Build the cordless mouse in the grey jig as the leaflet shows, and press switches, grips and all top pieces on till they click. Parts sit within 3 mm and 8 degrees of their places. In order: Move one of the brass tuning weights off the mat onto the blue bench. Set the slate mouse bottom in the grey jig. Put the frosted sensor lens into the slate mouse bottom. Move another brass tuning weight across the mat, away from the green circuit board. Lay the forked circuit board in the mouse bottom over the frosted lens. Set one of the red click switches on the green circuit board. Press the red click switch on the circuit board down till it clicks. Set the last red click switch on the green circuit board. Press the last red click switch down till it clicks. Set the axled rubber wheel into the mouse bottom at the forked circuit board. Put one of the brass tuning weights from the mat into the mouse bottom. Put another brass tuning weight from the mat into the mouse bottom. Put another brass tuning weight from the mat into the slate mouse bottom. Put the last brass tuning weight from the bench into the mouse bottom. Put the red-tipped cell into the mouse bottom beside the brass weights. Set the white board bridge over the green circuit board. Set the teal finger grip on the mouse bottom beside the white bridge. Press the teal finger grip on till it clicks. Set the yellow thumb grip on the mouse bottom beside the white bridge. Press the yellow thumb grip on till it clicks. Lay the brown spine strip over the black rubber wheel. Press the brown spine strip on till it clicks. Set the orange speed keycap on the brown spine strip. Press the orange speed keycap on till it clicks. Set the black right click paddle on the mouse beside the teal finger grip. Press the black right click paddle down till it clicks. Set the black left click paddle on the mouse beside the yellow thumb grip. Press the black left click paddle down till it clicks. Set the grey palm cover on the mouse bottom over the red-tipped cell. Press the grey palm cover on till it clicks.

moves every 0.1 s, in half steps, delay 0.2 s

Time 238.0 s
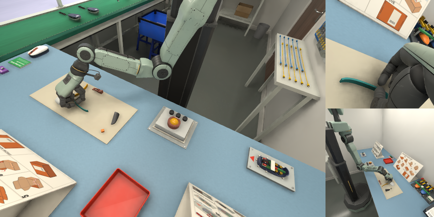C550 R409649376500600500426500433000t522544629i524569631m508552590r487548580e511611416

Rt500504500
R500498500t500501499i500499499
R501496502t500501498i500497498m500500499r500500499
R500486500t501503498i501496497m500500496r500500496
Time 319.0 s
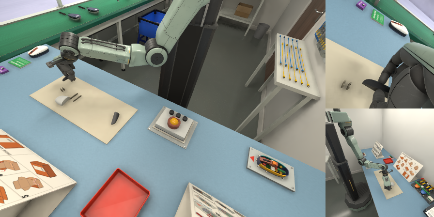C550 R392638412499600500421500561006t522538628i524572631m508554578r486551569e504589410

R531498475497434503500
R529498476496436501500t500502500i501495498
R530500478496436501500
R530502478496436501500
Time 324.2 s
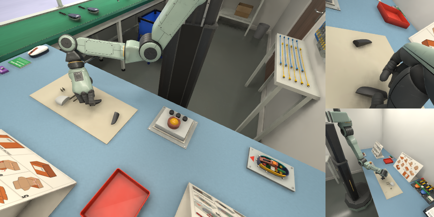C550 R429644381508600499525497403015t522532629i523580631m508552589r486548579e496585414

R498500501501576502500
R497502499501576502500
R499502498501576504500
R499500498501574504500
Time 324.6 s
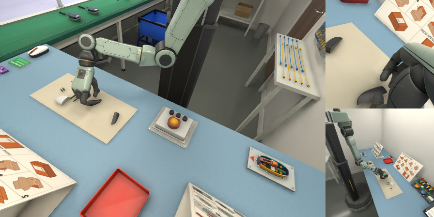C550 R429644381506600496468498405015t522532629i523580631m508552589r486548580e514593416

R497500499501568502500
R497500499503564501500
R497502499503562503500
R497502499503558503500
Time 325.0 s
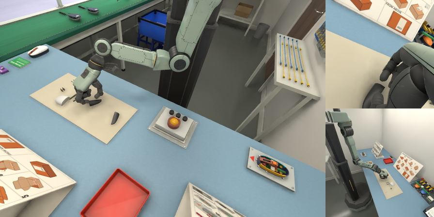C550 R428644381503600495424499435015t522532629i523580631m508552589r486548580e530596416

R499500498503554501500
R499500498503554501500
R497502499503554501500
R497502499502554499500
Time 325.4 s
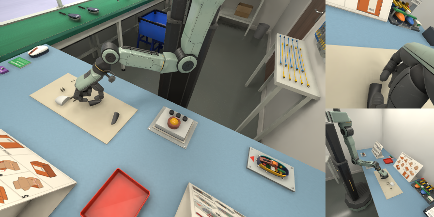C550 R428643380500600496403499474015t522532629i523580631m508552589r486548580e538597415

R497500499502554499500
R497500497502556499500
R497500497502558499500
R497500497502564499500
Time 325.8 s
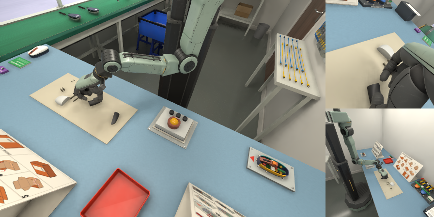C550 R427644380499600498401499516015t522532629i523580631m508552589r486548580e538597414

R497502499501570497500
R497500497501572497500
R495500498501572497500
R497502497500560496500
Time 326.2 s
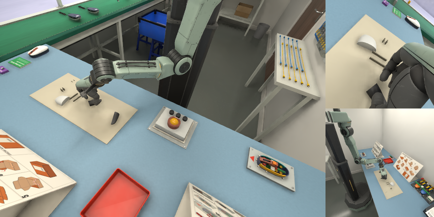C550 R427644380498600499421499562015t522532629i523580631m508552589r486548580e530596409

R497502499500544496500
R500500500501524497500
hold
hold
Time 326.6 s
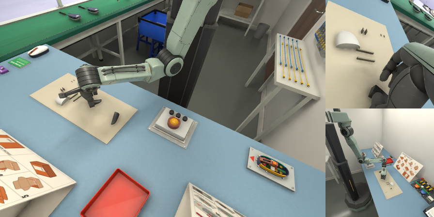C550 R426644380499600500452500588015t522532629i523580631m508552589r486548580e519593401

hold
R500514500
R500526500
R500528500
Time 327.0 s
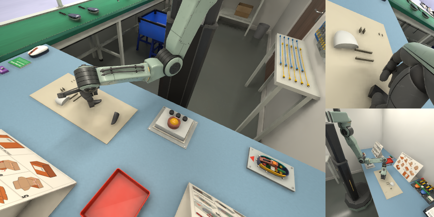C550 R426644380500600500453500588015t522532629i523580631m508552589r486548580e517592400

R500524500
R500516500
R500510500
R500506500
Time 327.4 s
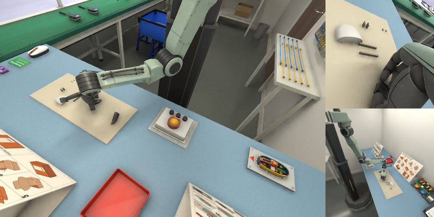C550 R426650380500600500453500588015t522532629i523580631m508552589r486548580e517592400

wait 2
Rt500502500i500498500
Rt500505500i500495500
hold
Ri500495500
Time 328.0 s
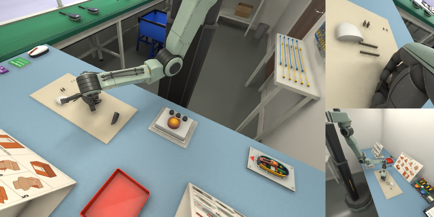C550 R426651380500600500453500588014t522533629i523580630m508552589r486548580e517592400

Rt500502500i501495500
Ri501495500
Rt500498500i500499500
Rt500500499i500499499m500500498r500500498
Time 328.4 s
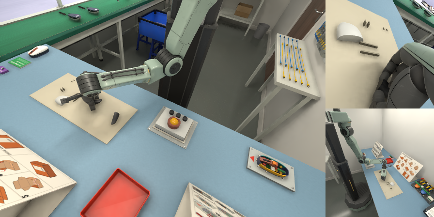C550 R426651380500600500453500588007t522537629i524575630m508552589r486548580e518592400

Rt501502498i500498498m500500496r500500496
R500498500t501504498i501497499
R500494500m500500496r500500496
R500486500m500500496r500500497
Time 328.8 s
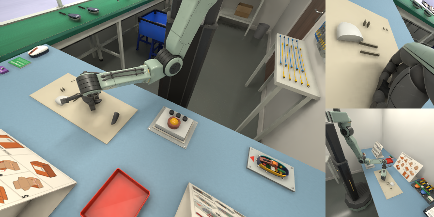C550 R426651380500600500453500588007t522537628i524573630m508552587r486548578e518592400

R500478500i500497499m500500496r500500497
R500468500m500500496r500501497
R500462500m500500497r500501497
R500476500
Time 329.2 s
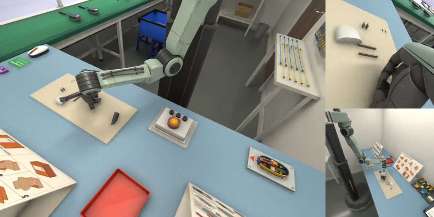C550 R426649380500600500453500588006t523537628i525573630m508552583r486548574e518592400

Rm500501498r500501498
R500500500
hold
R502496499
R509478495500496500500
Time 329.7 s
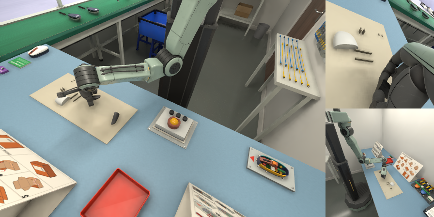C550 R426643380500600500453500588006t523537628i524573630m508553578r486550570e517592400

R520458486500490500500
R543446468500476500500
R567444452500464500500
R582454445501460497500
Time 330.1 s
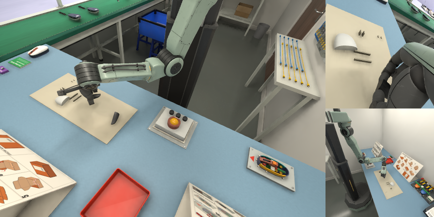C550 R428638378500600500450500586006t523537628i524573630m508553578r486550570e519593400

R587464443501458497500
R589472442499456498500
R592478443499456498500
R594482444499458498500
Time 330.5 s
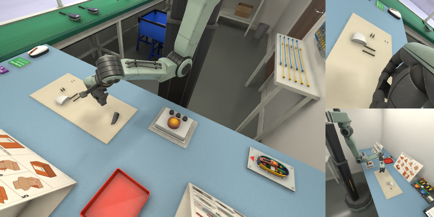C550 R445628367500600500427500568006t523537628i524573630m508553578r486550570e531596404

R596484443499460498500
R597486445499460498500
R597488447499460498500
R600490448499460498500
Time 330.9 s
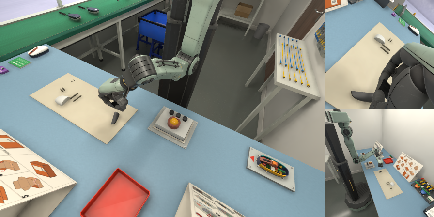C550 R465623355500600501409499542006t523537628i524573630m508553578r486550570e541597411

R603492449499462496500
R603492449499464496500
R603494451499464498500
R604496453499464498500
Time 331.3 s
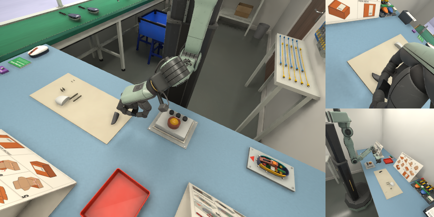C550 R487620344499600501401499513006t523537628i524573630m508553578r486550570e545597418

R606496457499464496500
R608496458500466496500
R609498460500466496500
R609500460499468498500
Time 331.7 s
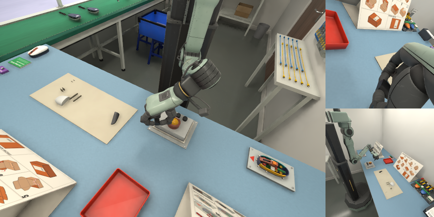C550 R507619335499600501401499489006t523537628i524573630m508553578r486550570e545597420

R611500461499468498500
R613502465500470496500
R614504467500470496500
R614502468499470498500
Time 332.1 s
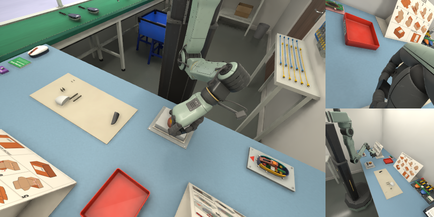C550 R534619325499600501407499462006t523537628i524573630m508553578r486550570e544597416

R615504470499472498500
R616506472501472497500
R617506474501474497500
R615508477500474496500
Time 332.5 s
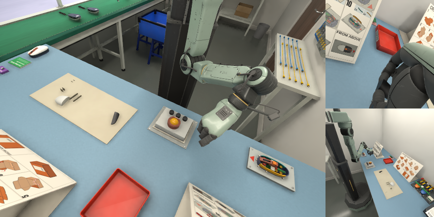C550 R559619319499600501418499443006t523537628i524573630m508553578r486550570e548597410

R616510478500476496500
R618510482499476498500
R618512484499478498500
R619516486499478498500
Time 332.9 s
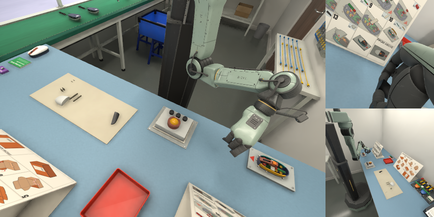C550 R585621314499600502430500429006t523537628i524573630m508553578r486550570e556596402

R617518487499480498500
R616522489501482497500
R616526494501482497500
R613538497499484498500
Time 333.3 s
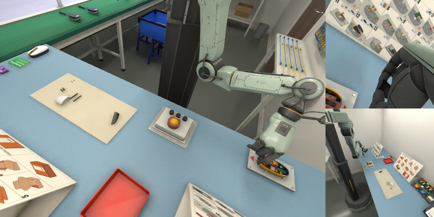C550 R610624311498600501443500418006t523537628i524573630m508553578r486550570e566593395

R602548497499488498500
R570550498499492498500
R534544500
R511528500499498496500
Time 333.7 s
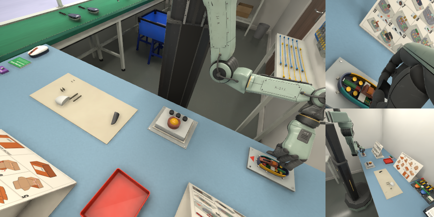C550 R634632311498600501452500412006t523537628i524573630m508553578r486550570e579588390

hold
hold
hold
R502514499
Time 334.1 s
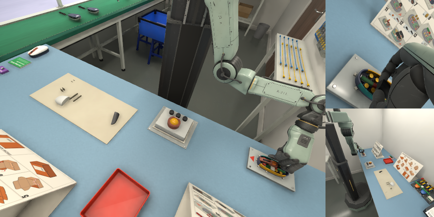C550 R639638311499600501454500411006t523537628i524573630m508553578r486550570e580587390

R500524500
R500522500
R500516500t500503500i501496499r500501499
R500512500
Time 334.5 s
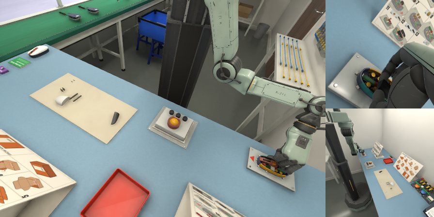C550 R639641310499600501454500411006t523537628i524573630m508553578r486550570e580587390

R497510499
hold
R499502498
hold
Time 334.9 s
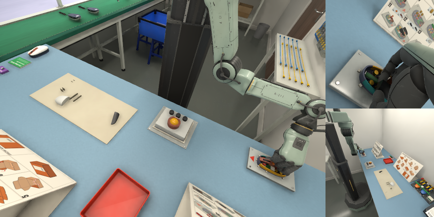C550 R639644310499600501454500411006t522537629i525572630m508553578r486551569e580587390

hold
Rt500502499i500498499
Rt500501500i500499500
Rt500499500i500501500
hold
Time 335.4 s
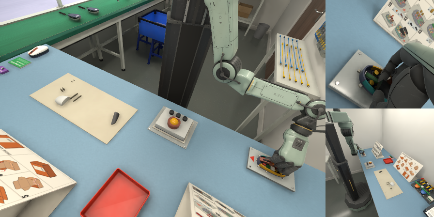C550 R639644310499600501454500411006t522537629i524572630m508553578r486551569e580587390

Rt500499500i500501500
Rt500499500i500501500
Rt500496500i500503500
Rt500494501i499506500m500499503r500499503
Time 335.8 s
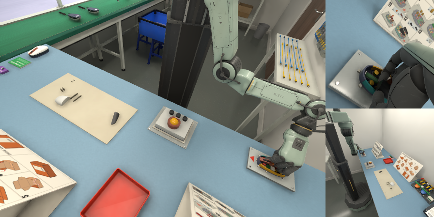C550 R639644310499600501454500411008t522536629i524573630m508553578r486551569e580587390

Rt500497500m500499507r500499506
Rt500501500m500499508r500498508
R500500500500496500500m500500507r500499506
R506498498500480500500m500500505r500499504
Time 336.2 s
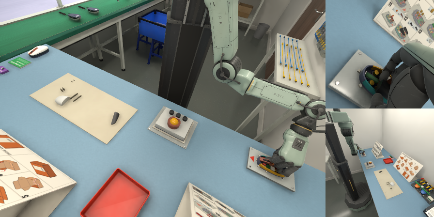C550 R639644310499600501454500411016t522531629i524578631m508552581r486550572e580587390

R509498495500462500500r500499503
R510500494499450498500
R513498495499448498500t500502500i500498500
R512498504499468498500t500505500i500495500
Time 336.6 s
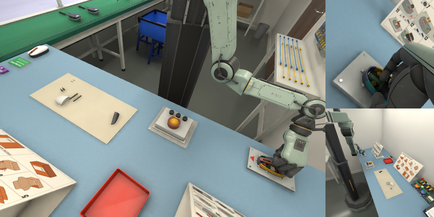C550 R640644309499600501468500405014t522533629i523579631m508552589r486548579e578588392

R511500513499490498500t500506500
R509502512t500508500i501495500
Rt500507500i501495500
R500500500500500500500t500500499i501495500
